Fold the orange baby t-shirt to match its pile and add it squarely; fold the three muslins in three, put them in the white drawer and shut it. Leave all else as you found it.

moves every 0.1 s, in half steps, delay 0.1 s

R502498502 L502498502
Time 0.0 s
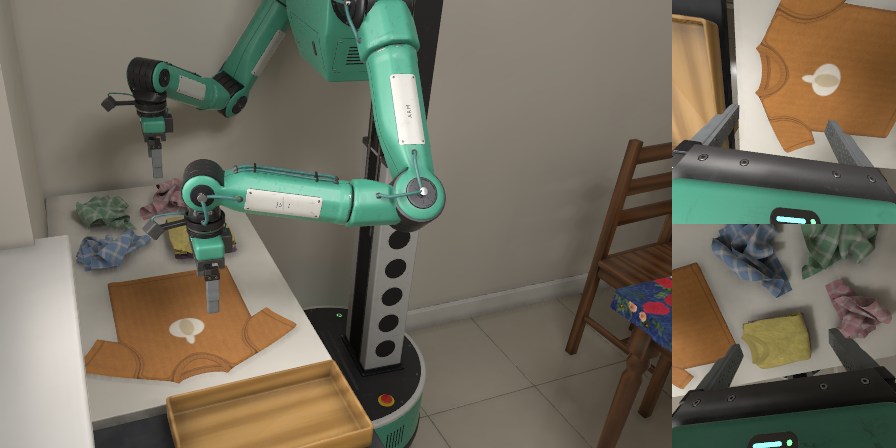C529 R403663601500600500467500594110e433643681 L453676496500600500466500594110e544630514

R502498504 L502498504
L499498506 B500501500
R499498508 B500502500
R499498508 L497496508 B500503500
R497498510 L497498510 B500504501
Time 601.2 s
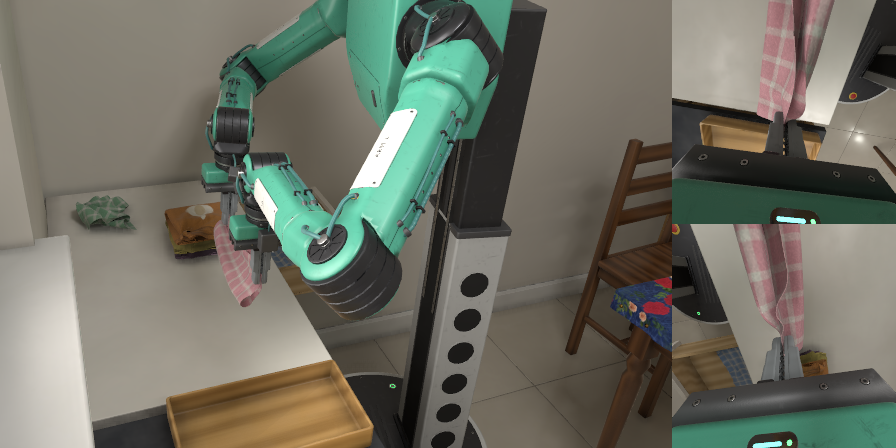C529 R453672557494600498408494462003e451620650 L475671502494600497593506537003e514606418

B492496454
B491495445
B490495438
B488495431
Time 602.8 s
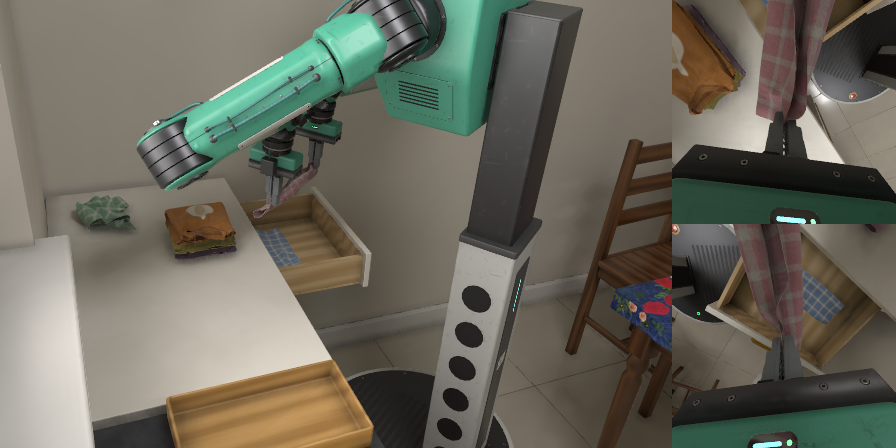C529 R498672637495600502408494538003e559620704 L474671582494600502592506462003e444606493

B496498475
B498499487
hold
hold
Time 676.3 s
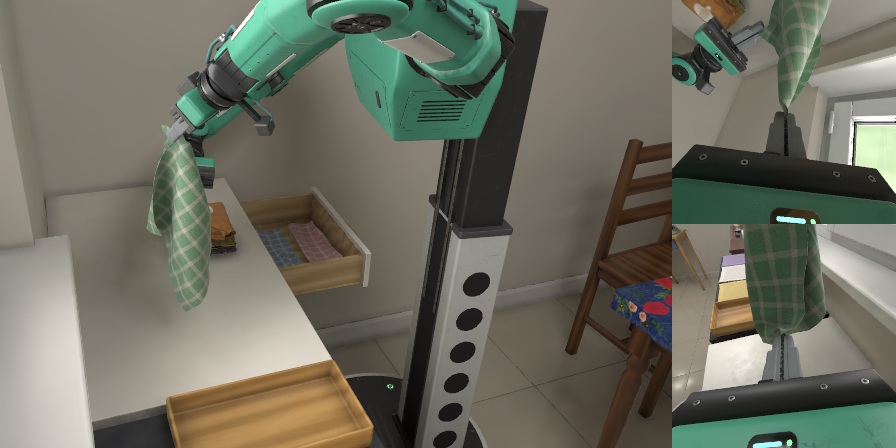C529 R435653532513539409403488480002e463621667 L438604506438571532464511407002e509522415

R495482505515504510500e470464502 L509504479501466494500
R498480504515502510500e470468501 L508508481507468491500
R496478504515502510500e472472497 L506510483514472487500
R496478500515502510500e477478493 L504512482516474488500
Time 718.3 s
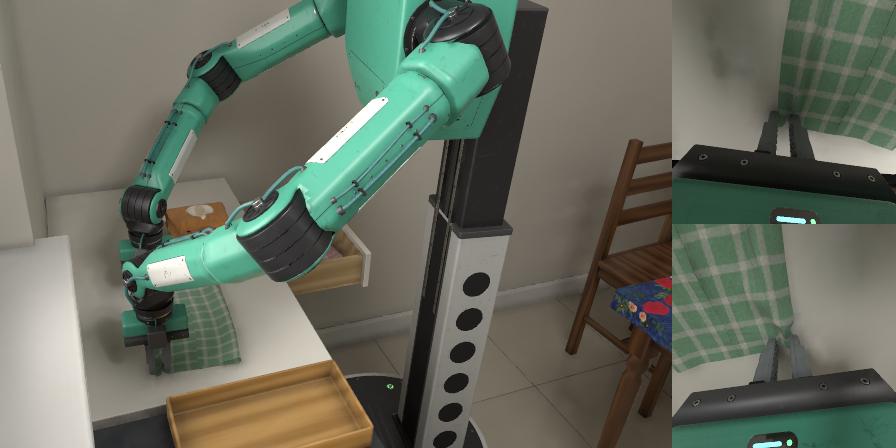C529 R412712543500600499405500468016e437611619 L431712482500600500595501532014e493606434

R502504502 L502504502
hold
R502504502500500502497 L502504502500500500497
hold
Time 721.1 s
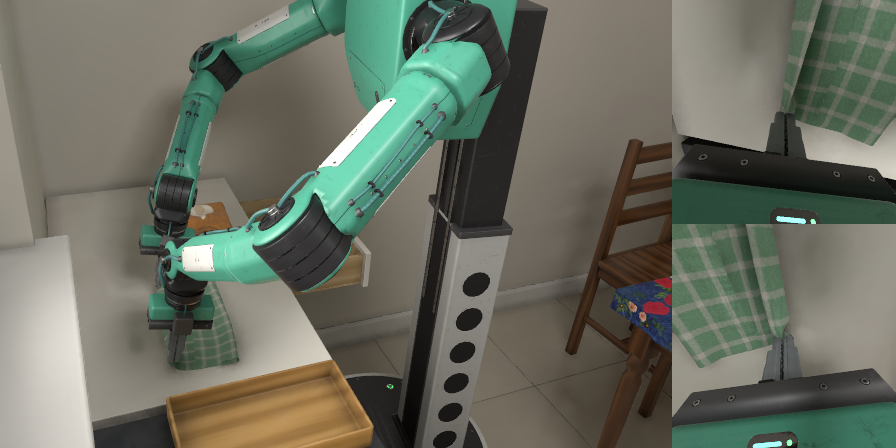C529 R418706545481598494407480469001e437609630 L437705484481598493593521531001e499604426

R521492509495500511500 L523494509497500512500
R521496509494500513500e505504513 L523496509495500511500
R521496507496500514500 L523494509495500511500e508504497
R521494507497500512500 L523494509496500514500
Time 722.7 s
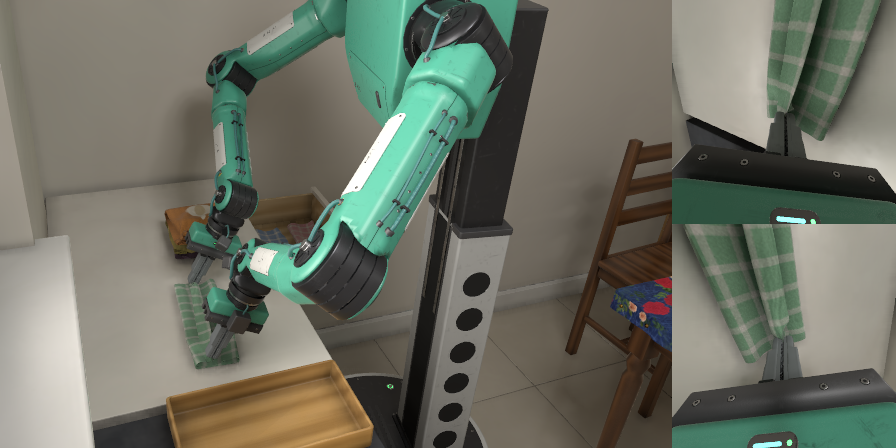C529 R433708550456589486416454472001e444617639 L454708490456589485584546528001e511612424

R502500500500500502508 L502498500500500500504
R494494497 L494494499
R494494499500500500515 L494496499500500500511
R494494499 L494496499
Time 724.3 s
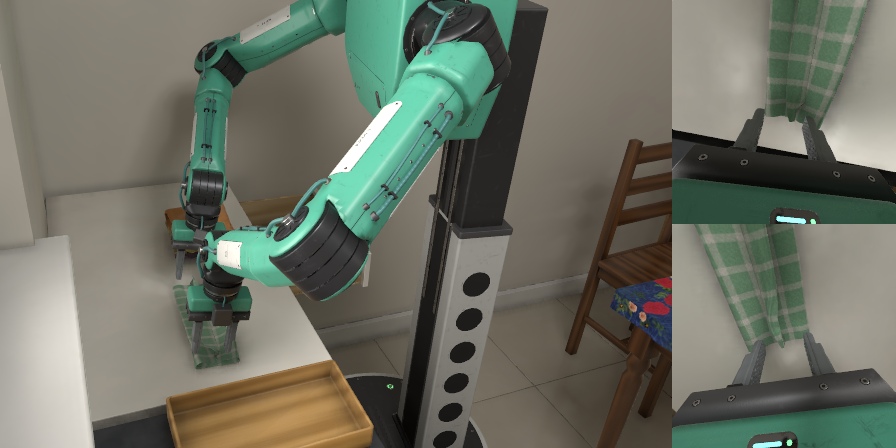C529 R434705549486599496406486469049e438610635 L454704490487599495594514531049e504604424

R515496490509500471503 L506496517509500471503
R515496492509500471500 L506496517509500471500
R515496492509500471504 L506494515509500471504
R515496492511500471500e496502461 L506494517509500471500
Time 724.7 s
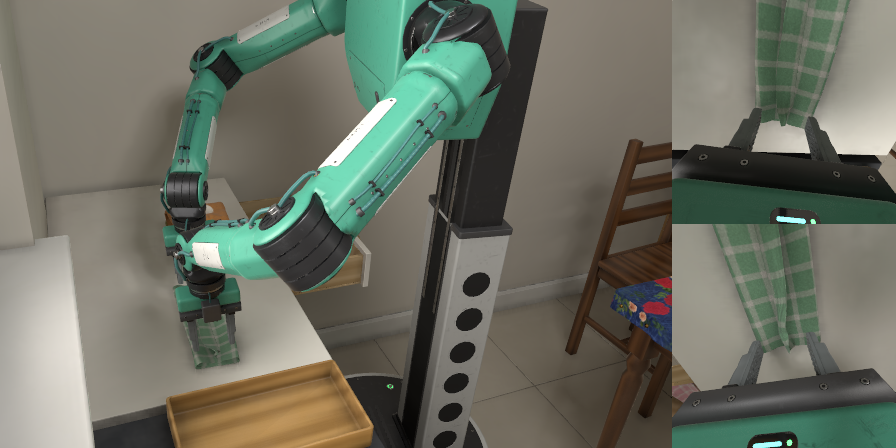C529 R436704547508600503405508469056e437609629 L454704493508600502594492532056e499603427

R515496492509500473500e498502464 L504494515509500473500e475502523
R509496495506500483500 L505496511506500483500
hold
R504498502
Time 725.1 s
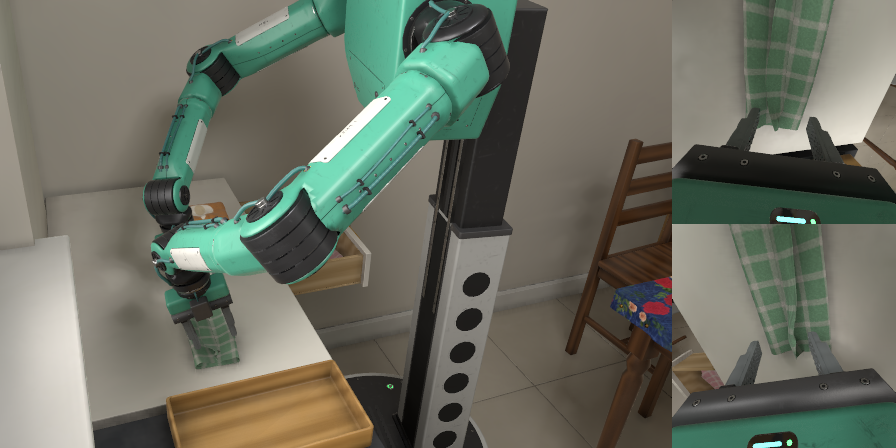C529 R438704545526596509409528470060e436610623 L455703496526596508591473531060e495604431

hold
R502500502 L502500500
R502508500 L502510502
R506516499 L502518504
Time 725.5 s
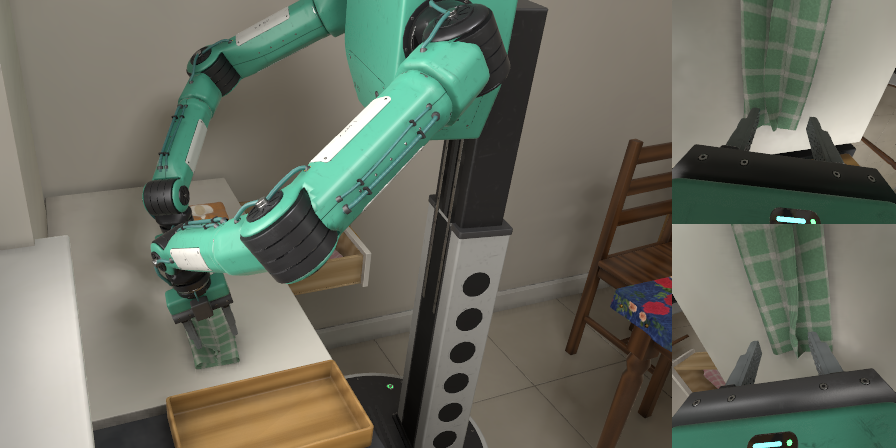C529 R439704546526596509409528470060e437610623 L455703496526596509591472531060e495604431

R508522499 L504522504
R510520501 L504520504
R512512503 L509512505
R515504506 L515504506
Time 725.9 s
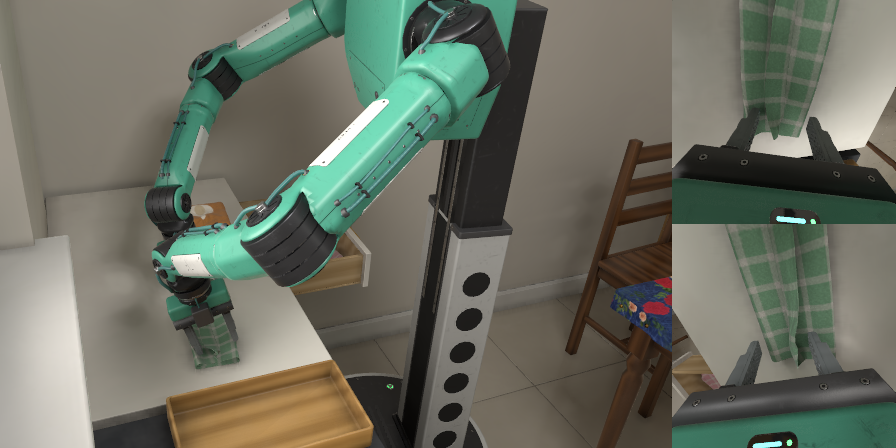C529 R440708545526596509409528470060e438612622 L456707497526596508591472531060e495606433

R517500506 L519500506
R519498506 L519500506
R519498506 L519498506
R519498508 L517498506
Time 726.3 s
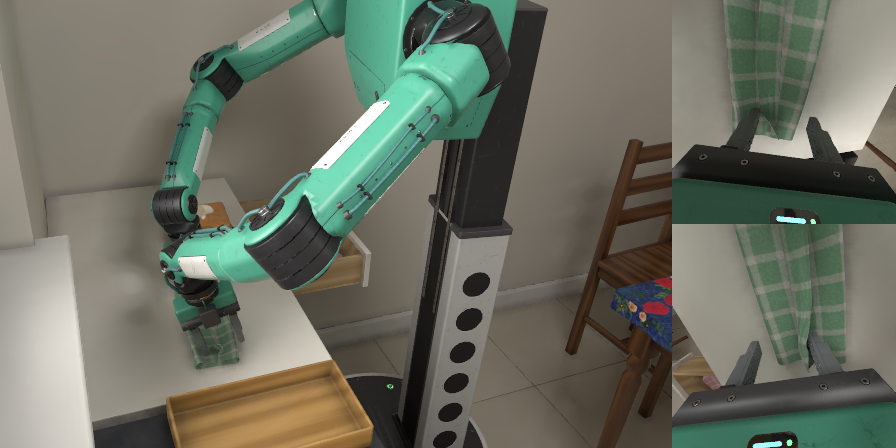C529 R443709546526596509409528470060e438613623 L459708498526596508591473531060e496607432

R519498508 L517498508
R519498508 L519498508
R519498506 L519496506
R519496506 L521494507
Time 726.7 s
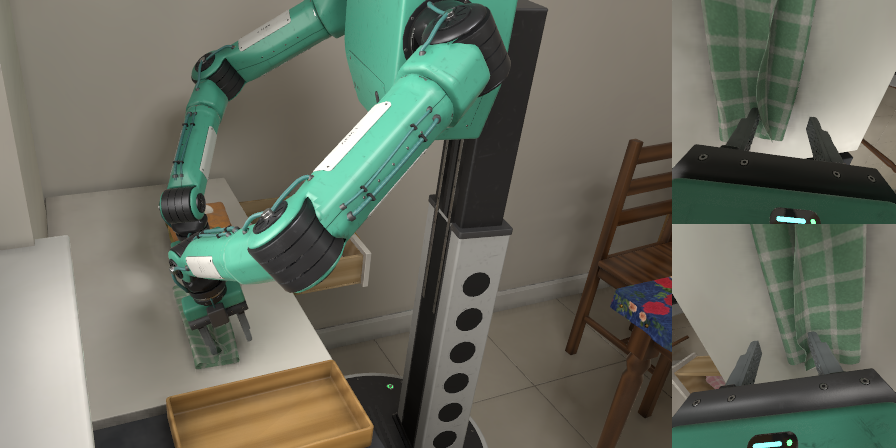C529 R447709548526596509409528470060e439613625 L462708499526596508591473531060e497607431

R519494508 L521494507
R521494509 L521494507
R521494509 L521494509
R519492508 L519492508e498494496
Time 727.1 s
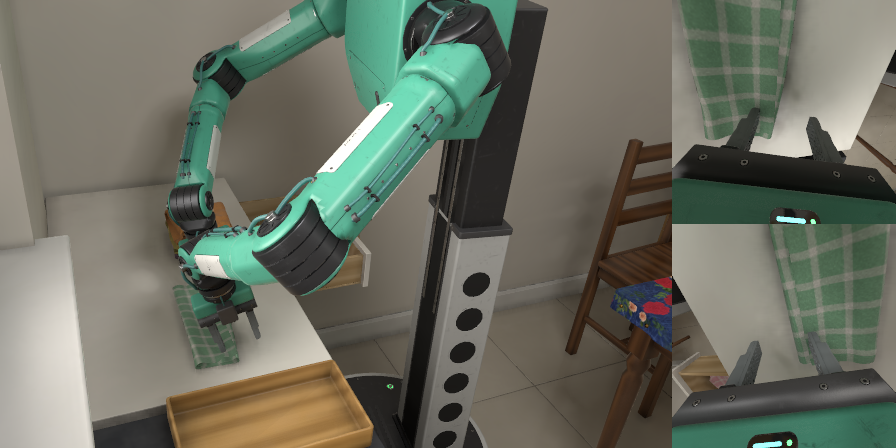C529 R451708549526596509409528470060e439614627 L466707500526596508591473531060e499607430

R515488506 L515488506
R510484503e493490505 L510482503
R508480503e492486503 L508480503
R504480502498500502493 L504482500500500502493
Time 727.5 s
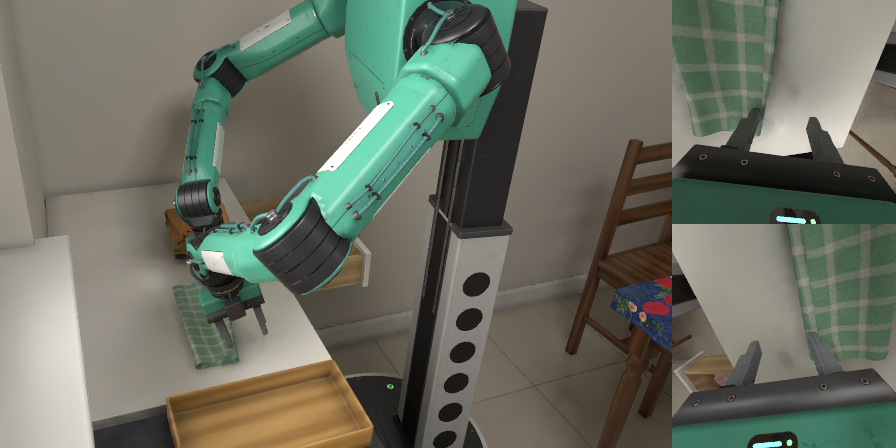C529 R454706550526596509409528470060e439613628 L469705501526596508591473531060e499606428

R489488505495500511500 L493490491497500512500
R471498507491500521493 L482498482493500521493
R461502508491500527500 L476502477491500527500
R459502507491500529494 L475502477491500529494
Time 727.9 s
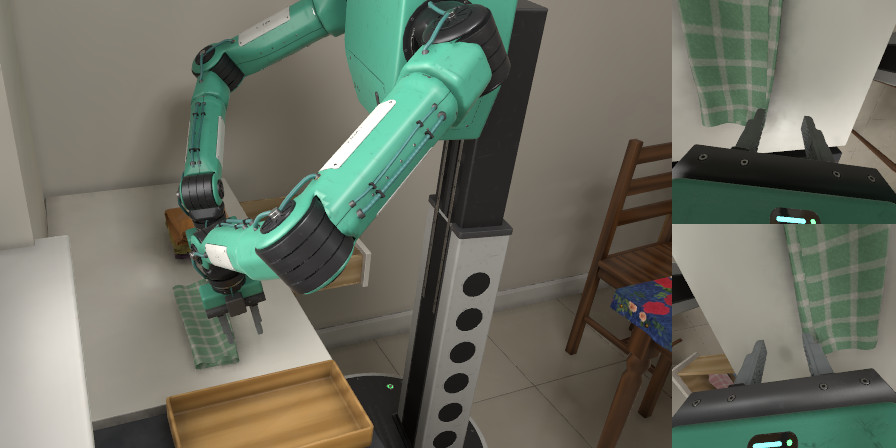C529 R451704551519598506407519469046e438610631 L468703499518598506593481531046e500604426

R461502510491500529500 L473502475491500529500
R465500508491500525500 L476502477491500525500
R477498505494500515500 L485500486494500515500
hold
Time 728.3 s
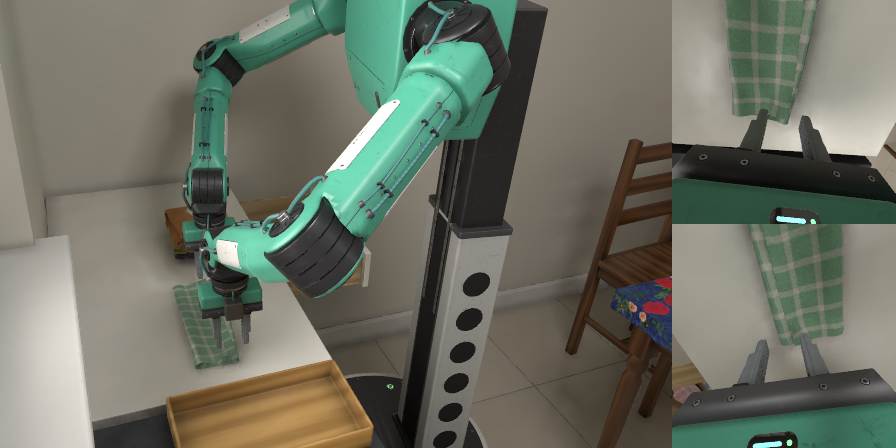C529 R443704552499600500405499468040e438609636 L462704494499600500595502532040e503604424

R500500500500500502500 L502498500500500502500
R502500500
hold
hold
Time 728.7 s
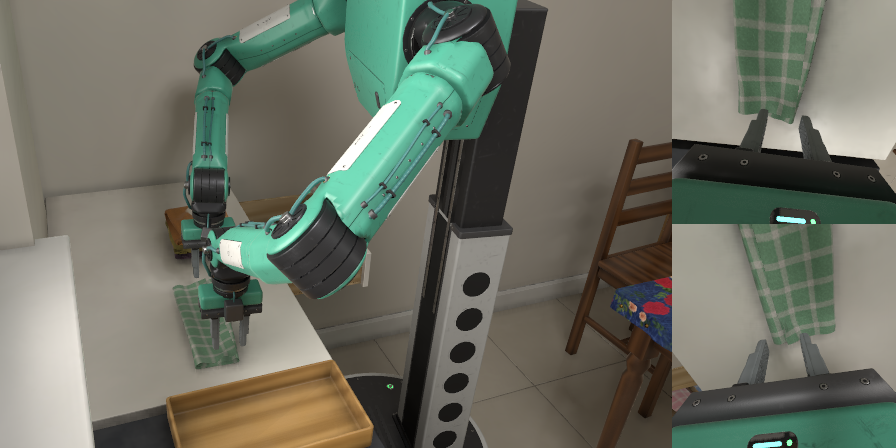C529 R441704552496600499405495468040e438609636 L461704493496600499595505532040e504604423

hold
R502508502 L500510500
R500518502500500500503 L500520500
R500524500 L500524502
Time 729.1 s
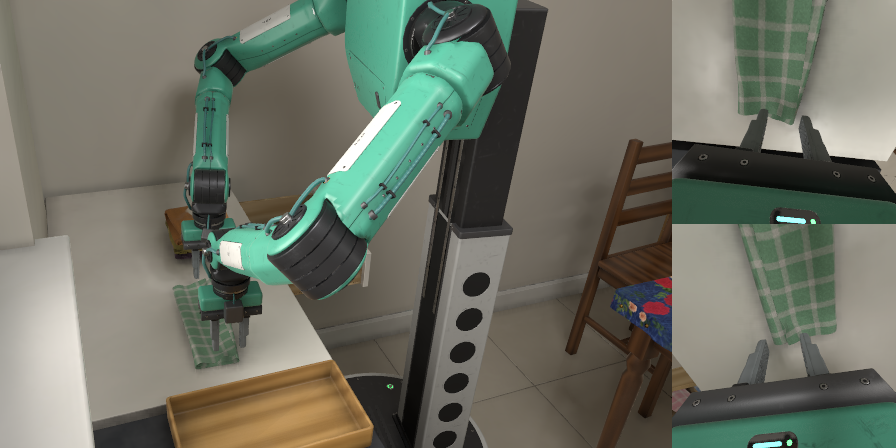C529 R442706553496600499405496468040e438609636 L461705493496600499595505532040e504604423

R500524500 L500522502
R500522502498500500500 L500522502
R500522502 L502522502498500500500
L502514502
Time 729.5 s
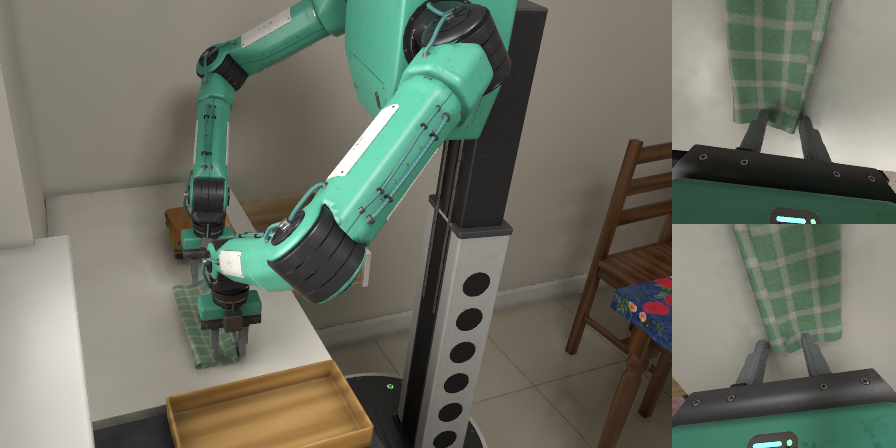C529 R441711553496600498405496469043e439612635 L461711493496600499595504532040e504607425

R502504500 L500502502500500500500
L500498500
hold
hold
hold
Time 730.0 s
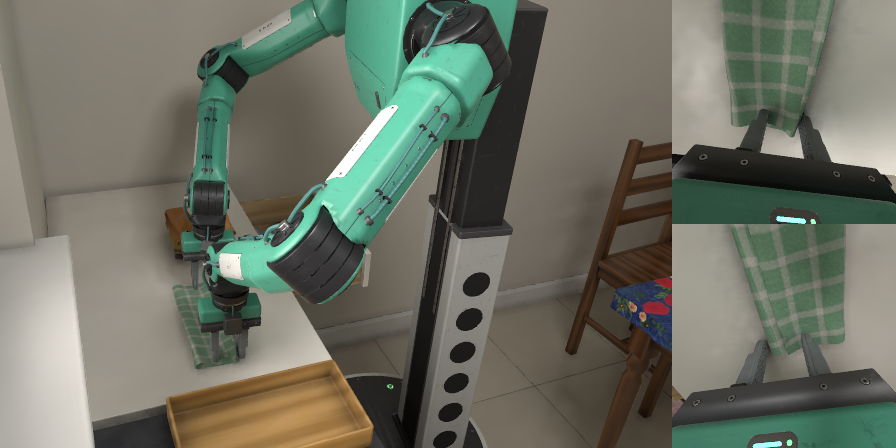C529 R441712553496600498405496469043e440613635 L461712494496600498595504532040e503608426

R500500502 L502502500
R500502500
R502504500 L502502500
R502506500
L502504500
hold
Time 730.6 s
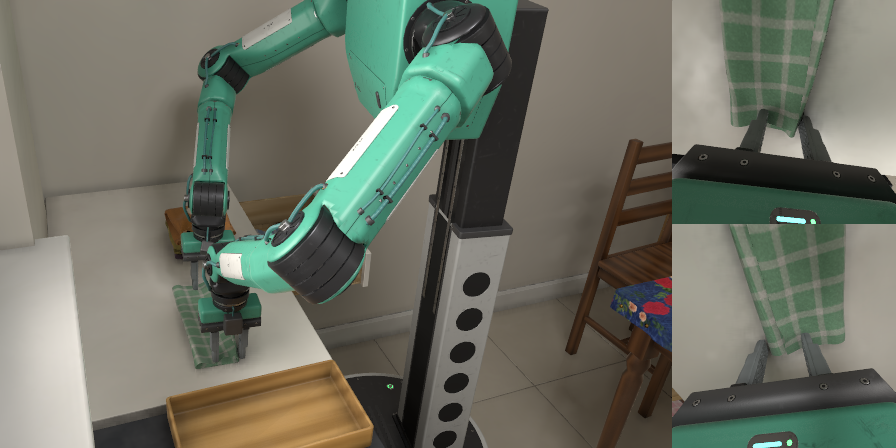C529 R441712553496600498405495469043e440613635 L461712494496600498595505532040e503608426

R502504500
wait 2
R502504500500500500496 L502504500500500498496
hold
L502504500500500500497
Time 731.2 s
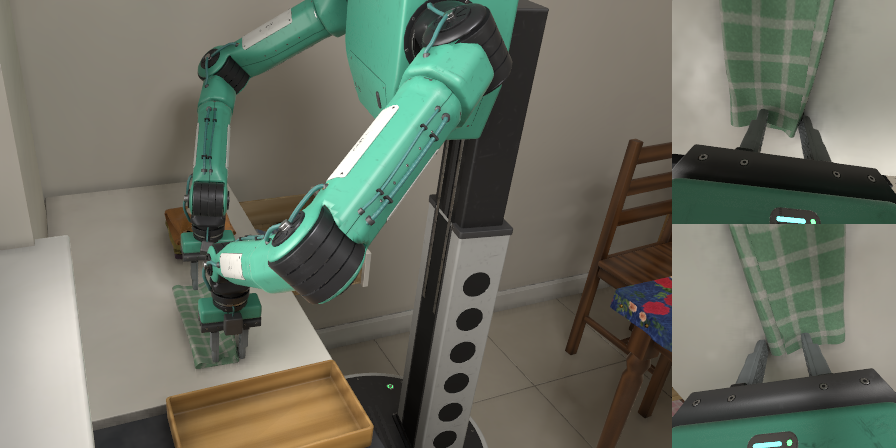C529 R441712553496600499405496469041e440613634 L461712494496600498595505532036e503608426

L504504500500500500490
R504504502500500500494 L504504500500500498497
L504504500500500498505
R504504502
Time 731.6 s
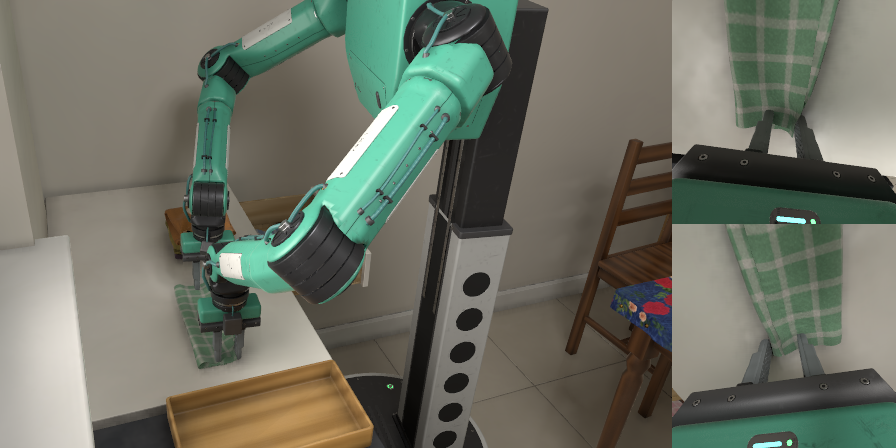C529 R441712553495600498405495469034e440613634 L461712494496600498595505532030e503608426

hold
R504504502500500498495 L502504500500500500495
hold
hold
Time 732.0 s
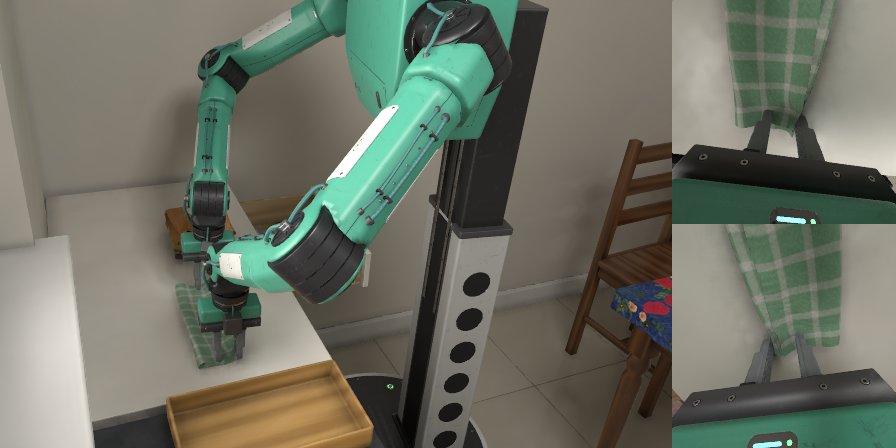C529 R441712553495600498405495469029e440613634 L461712494495600498595505532027e503608426

hold
R504506502500500498495 L504504500500500498496
hold
R504504502500500500495 L504504500500500498495
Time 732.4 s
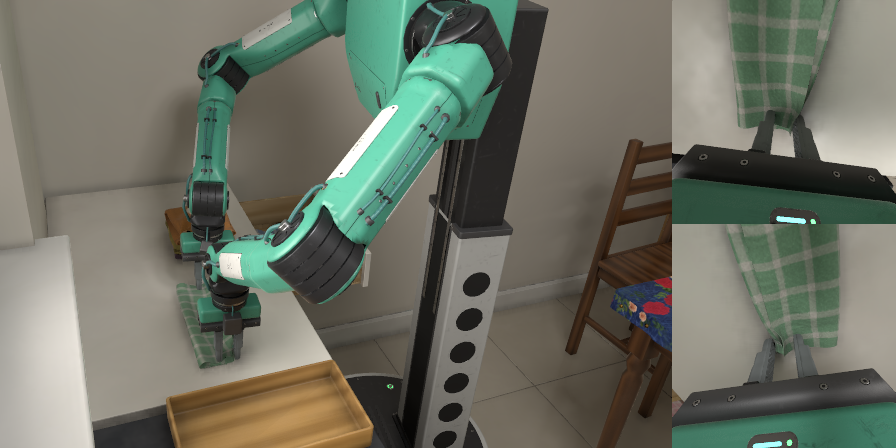C529 R441712552496600498405495469024e440613634 L461712494495600498595505532023e503608426

hold
R504506502500500498495 L504504500500500500495
hold
R504504502502500498494 L502506500500500500495
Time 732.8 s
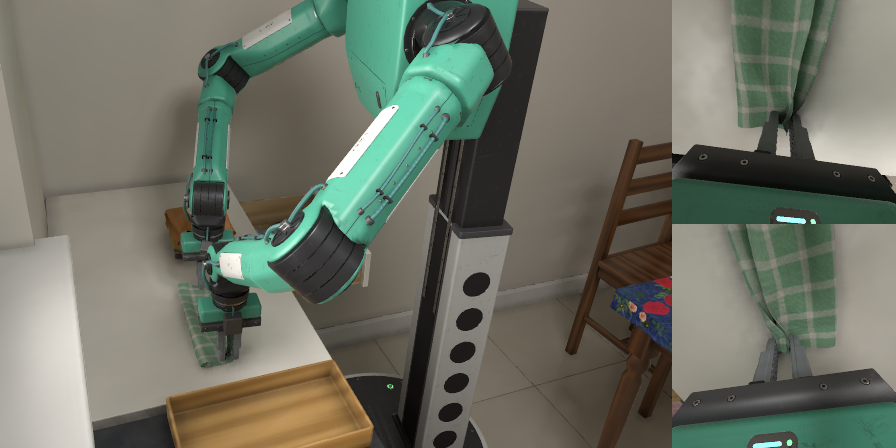C529 R441712552496600498405495469016e440613635 L461712494495600498595505532014e503608426

hold
R502506502500500500497 L500504498500500498497
hold
L500506500500500500500
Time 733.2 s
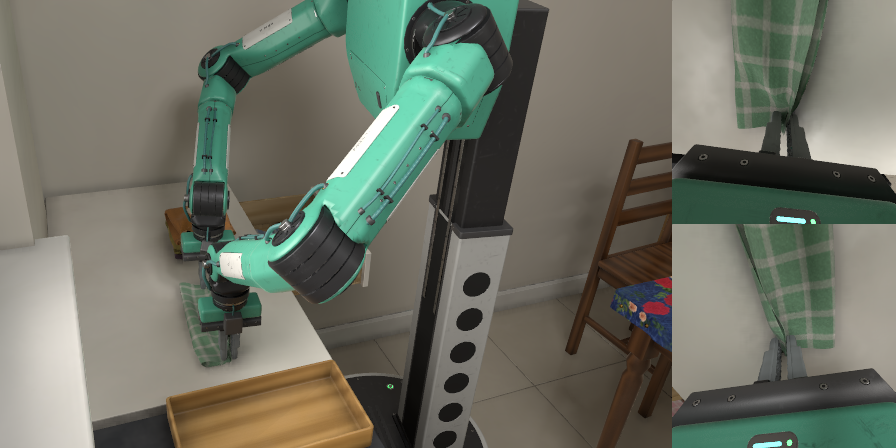C529 R441712553496600498405495469008e440613634 L461712494496600498595504532008e503608426

R502504502 L502504500
hold
hold
hold
hold
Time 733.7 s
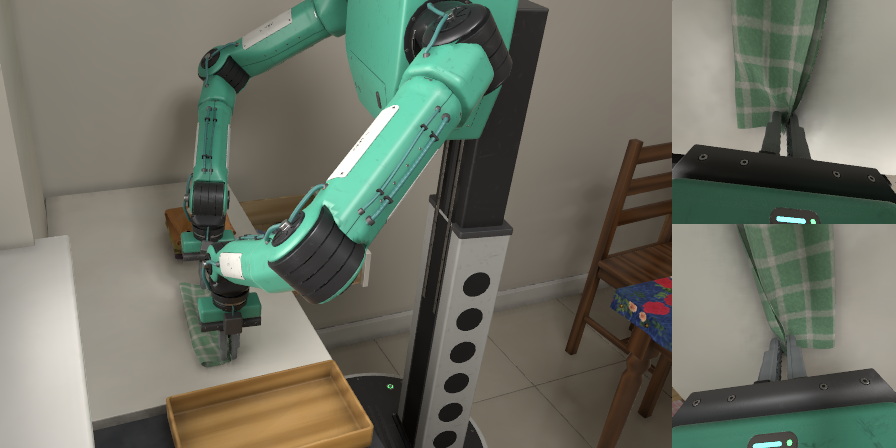C529 R441712553496600498405495469008e440613635 L461712494496600498595505532008e503608426

hold
hold
hold
hold
hold
R502506502
hold
R502504502
hold
hold
hold
hold
hold
hold
hold
hold
R502506500
hold
R502504502
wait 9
R502506502
hold
hold
R502504502
hold
hold
hold
hold
hold
R502506502
hold
hold
R502504502
hold
hold
hold
R502506502
hold
R502504502
hold
hold
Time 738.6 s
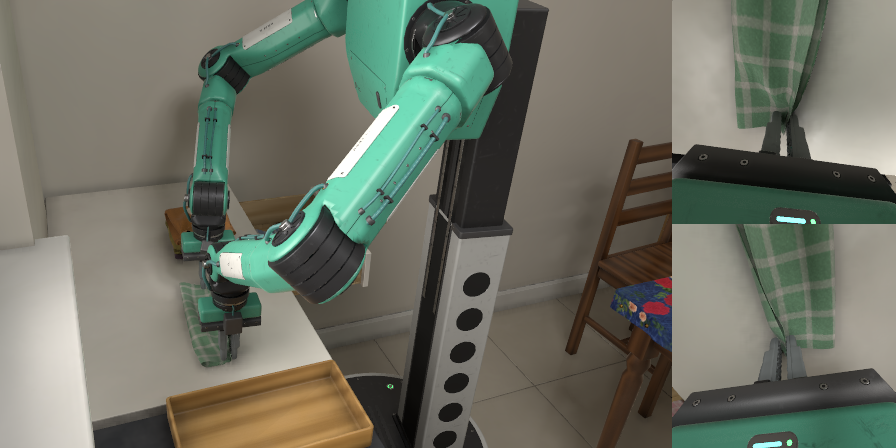C529 R441712553496600498405495469008e440613635 L461712494496600498595505532008e503608426

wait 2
L502502500
R502502502
hold
L502500500
R502500500
hold
L500502500500500500495
R502502502500500500495
